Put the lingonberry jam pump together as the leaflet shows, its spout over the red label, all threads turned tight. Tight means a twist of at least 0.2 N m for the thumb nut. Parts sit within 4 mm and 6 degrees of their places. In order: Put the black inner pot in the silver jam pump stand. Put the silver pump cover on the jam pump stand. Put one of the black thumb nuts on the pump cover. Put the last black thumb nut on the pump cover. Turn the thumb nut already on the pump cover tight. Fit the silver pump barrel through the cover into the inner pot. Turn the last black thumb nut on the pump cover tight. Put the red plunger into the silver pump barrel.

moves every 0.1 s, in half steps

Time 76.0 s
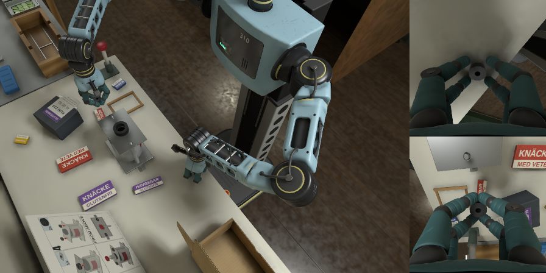C559 R419702406500600500419500441000t519494631i519508631m481508631r481494631e437637481 L502743360500600500543500590022t519519631i519481631m481481631r481519631e558659316

R569478432500406500500
R562492441499414498500
R544510458499436498500
R525522476499456498500
R512520491
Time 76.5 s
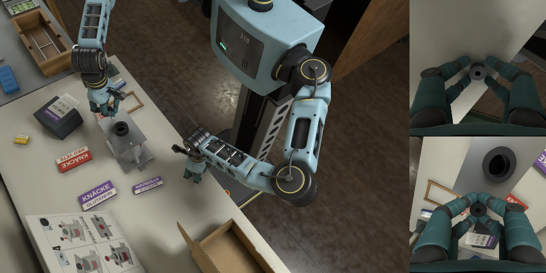C559 R430701395500600500463500407000t519494631i519508631m481508631r481494631e437636471 L502743360500600500543500590022t519519631i519481631m481481631r481519631e558659316

hold
R503504501
hold
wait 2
R501500504
R502504506
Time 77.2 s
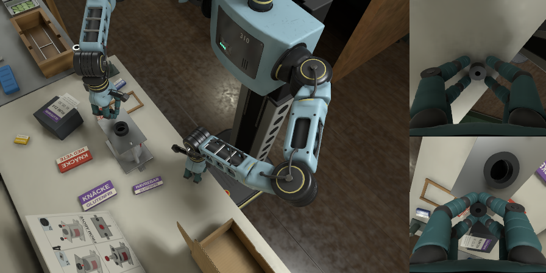C559 R430703395501600500466500406000t519494631i519508631m481508631r481494631e437637471 L502743360500600500543500590022t519519631i519481631m481481631r481519631e558659316

R502508506
R501508504
R501508502
R501508502
R503508501
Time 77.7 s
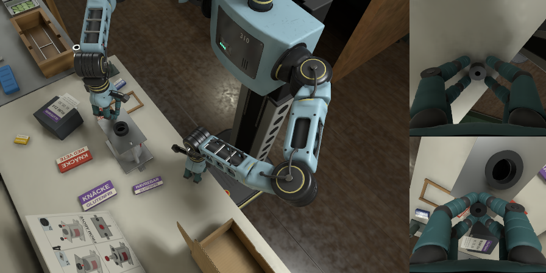C559 R430705395501600500466500406000t519494631i519508631m481508631r481494631e437638471 L502743360500600500543500590022t519519631i519481631m481481631r481519631e558659316

R503508501
R503508501
R503508501
hold
hold
